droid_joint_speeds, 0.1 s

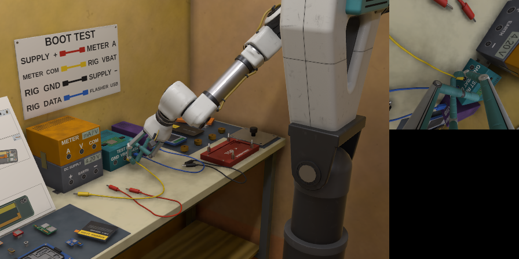R joints 70 39 -120 94 19 -46 99, 670 -179 30, 58 1 -81, 81 2 58, 33, tips 0 53 154, 7 1 199, -8 1 199. Torso joints 496. Base. Camera -296 766 646, 57 -74 -36, -79 -62 1

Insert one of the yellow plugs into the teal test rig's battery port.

[0.00, -0.02, 0.00, -0.01, 0.02, -0.01, -0.01, 0.76, 0.000, 0.000, 0.000, 0.000, 0.000, 0.000, 0.000, 0.000, 0.000, 0.000, 0.000, 0.000, 0.00]
